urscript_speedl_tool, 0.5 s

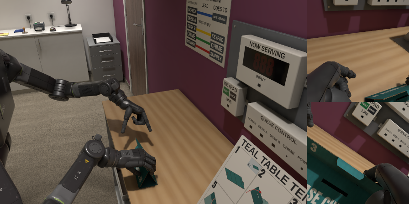R -51 646 701, 37 91 17, 89 -41 23, 33, tips 15 22 124, 21 70 125, 5 70 125, -12 70 122, -28 69 109. L -85 588 875, 6 77 -64, -98 -9 -20, 71, tips 15 12 123, 15 -104 124, 6 -43 74, -10 -40 67, -21 -39 60. Base. Camera 695, -1 46 89, 100 3 0

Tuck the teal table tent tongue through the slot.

speedl(in_tool([-0.001, 0.001, 0.001, 0.00, 0.00, 0.00]), a=5) # right
rq_move(206) # right
set_thumb([0.000, 0.000, 0.000]) # right
set_index([0.000, 0.000, 0.000]) # right
set_middle([0.000, 0.000, 0.000]) # right
set_ring([0.000, 0.000, 0.000]) # right
set_little([0.000, 0.000, 0.000]) # right
speedl(in_tool([0.111, -0.121, 0.053, 0.19, -0.14, 0.00]), a=5) # left
rq_move(67) # left
set_thumb([0.000, 0.000, 0.000]) # left
set_index([0.000, 0.000, 0.000]) # left
set_middle([0.000, 0.000, 0.000]) # left
set_ring([0.000, 0.000, 0.000]) # left
set_little([0.000, 0.000, 0.000]) # left
set_base([0.000, 0.000, 0.000])
